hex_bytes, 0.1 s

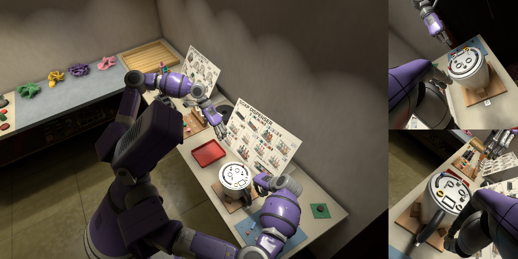R 179 964 486, 0 100 0, -50 0 87, 0, tips 15 36 124, 16 58 126, 7 44 64, -10 41 57. L -3 886 782, 0 100 1, -63 0 78, 96, tips 15 12 123, 21 -106 124, 4 -106 125, -13 -107 122. Base. Camera 1151, -8 74 67, 99 11 0

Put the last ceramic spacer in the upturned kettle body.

84D8F57B57F4811737FFF800800800800800800800800800800800800800800800800800800000800800800800800800800800800800800800800800800
